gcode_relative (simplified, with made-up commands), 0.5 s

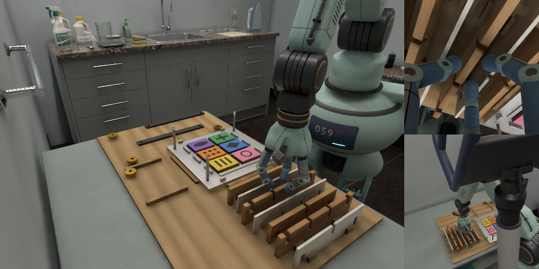R 432 19 73, 1 0 -100, -25 -97 0, 28, tips 0 -22 146, 19 11 146, -19 11 147. Base. Camera 900 217 446, -64 -61 -46, -69 73 -1

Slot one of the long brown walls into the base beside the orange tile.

G91 G1 X0.1 Y0.0 Z-10.6 A0.0 B0.0 C0.0 S28.1
